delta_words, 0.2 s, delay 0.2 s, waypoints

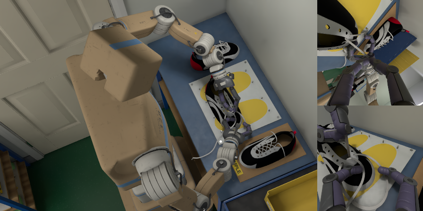R 159 1622 649, 31 46 83, 90 12 -41, 33, tips 0 -25 130, 0 25 131. L 131 1533 667, 33 56 -76, 78 -61 -11, 0, tips 0 5 147, 0 -7 147. Base. Camera 1660, -11 90 41, 99 12 0

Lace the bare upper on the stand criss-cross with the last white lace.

R down 1 tipaway 0 open 1t500499500i500500500 L right 19 up 32 near 33 tipnear 25 ccw 17 tipleft 26 open 1t500487494i500519491 B501500500
